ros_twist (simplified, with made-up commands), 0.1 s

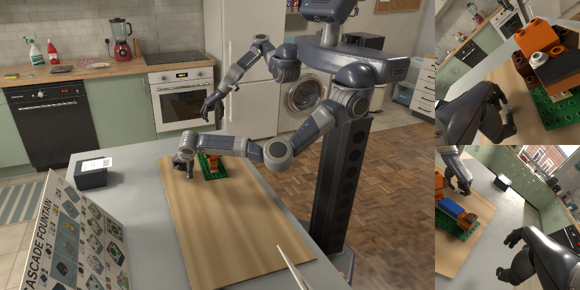R 402 -301 132, 0 0 -100, 100 -8 0, 51, tips 15 14 124, 24 80 126, 6 79 125, -10 40 66, -21 39 59. L 595 -41 14, 0 0 -100, -10 99 0, 11, tips 18 -28 106, 18 -65 107, 6 -43 74, -10 -40 66, -22 -39 60. Base. Camera 767 972 699, -25 -84 -47, -95 30 -3

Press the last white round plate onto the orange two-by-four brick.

right_twist: {linear: {x: 0.000, y: 0.000, z: 0.000}, angular: {x: 0.00, y: 0.00, z: 0.00}}
right_gripper: {position: 0.051}
right_thumb: {thumb_x: 0.000, thumb_y: 0.000, thumb_z: 0.000}
right_index: {index_x: 0.000, index_y: 0.000, index_z: 0.000}
right_middle: {middle_x: 0.000, middle_y: 0.000, middle_z: 0.000}
right_ring: {ring_x: 0.000, ring_y: 0.000, ring_z: 0.000}
right_little: {little_x: 0.000, little_y: 0.000, little_z: 0.000}
left_twist: {linear: {x: 0.000, y: 0.000, z: 0.000}, angular: {x: 0.00, y: 0.00, z: 0.00}}
left_gripper: {position: 0.011}
left_thumb: {thumb_x: 0.000, thumb_y: 0.000, thumb_z: 0.000}
left_index: {index_x: 0.000, index_y: 0.000, index_z: 0.000}
left_middle: {middle_x: 0.000, middle_y: 0.000, middle_z: 0.000}
left_ring: {ring_x: 0.000, ring_y: 0.000, ring_z: 0.000}
left_little: {little_x: 0.000, little_y: 0.000, little_z: 0.000}
cmd_vel: {linear: {x: 0.000, y: 0.000}, angular: {z: 0.00}}
